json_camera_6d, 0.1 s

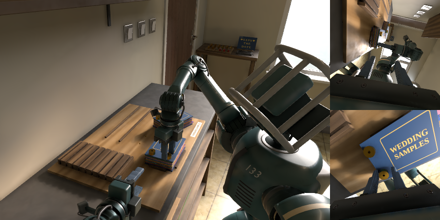R 11 158 879, -4 89 46, 60 -35 72, 33. L -74 195 668, 33 -27 91, 10 -94 -32, 50. Base. Camera 625, 4 -88 -47
{"right": {"position": [0.011, 0.158, 0.879], "rotation": [-0.799, -0.308, 0.517, 0.600, -0.349, 0.720], "gripper": 0.033}, "left": {"position": [-0.074, 0.195, 0.668], "rotation": [-0.939, -0.192, 0.285, 0.098, -0.944, -0.315], "gripper": 0.050}, "base": [0.000, 0.000, 0.000]}

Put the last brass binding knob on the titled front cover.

{"right": {"position": [0.013, 0.158, 0.879], "rotation": [-0.987, -0.107, 0.119, 0.155, -0.453, 0.878], "gripper": 0.032}, "left": {"position": [-0.073, 0.195, 0.668], "rotation": [-0.939, -0.193, 0.285, 0.098, -0.944, -0.315], "gripper": 0.050}, "base": [0.000, 0.000, 0.000]}
